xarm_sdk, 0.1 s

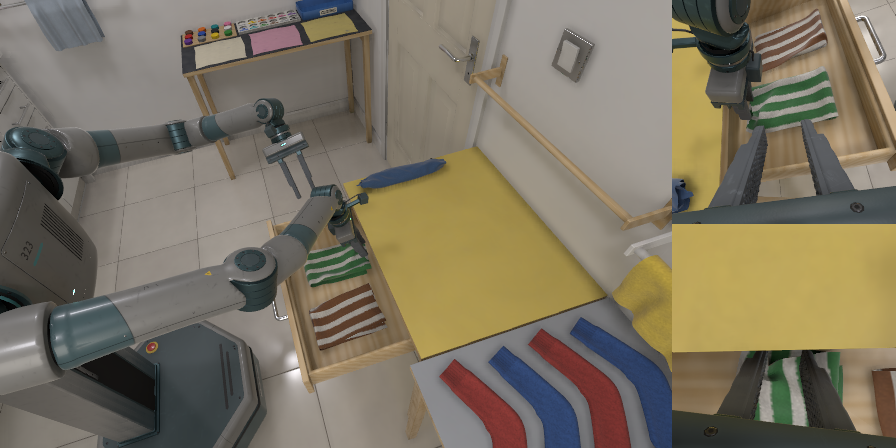R 775 71 687, 33 -5 -94, -17 -99 -1, 36. L 654 221 843, 15 -67 -73, -98 1 -21, 39. Base. Camera 582 -583 1641, 12 63 -77, 95 -29 -9
right.set_servo_cartesian([774.6, 71.3, 687.3, -179.5, -19.3, -9.9])
right.set_gripper_position(238)
left.set_servo_cartesian([654.0, 220.6, 842.7, -163.9, -41.0, -101.5])
left.set_gripper_position(260)
base.move(0.0, 0.0, 0.0)

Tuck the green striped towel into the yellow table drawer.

right.set_servo_cartesian([775.0, 68.2, 677.9, -179.2, -18.7, -9.0])
left.set_servo_cartesian([653.9, 220.7, 842.8, -163.9, -41.0, -101.5])
base.move(0.1, 0.1, 0.0)
